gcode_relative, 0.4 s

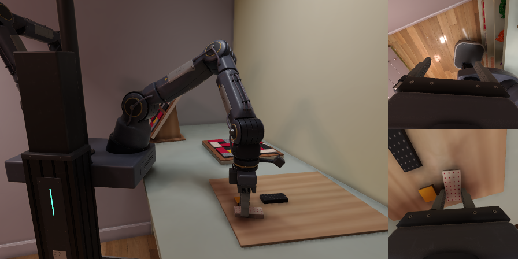R -204 -579 31, 0 0 -100, -100 -4 0, 38. L 340 286 314, 0 0 -100, 0 -100 0, 110. Base. Camera -914 -536 436, 96 13 -25, 13 -99 -1

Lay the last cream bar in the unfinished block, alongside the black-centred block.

T1 G91 G1 X35.0 Y-0.9 Z43.8 A-0.1 B0.0 C4.0 S32.3
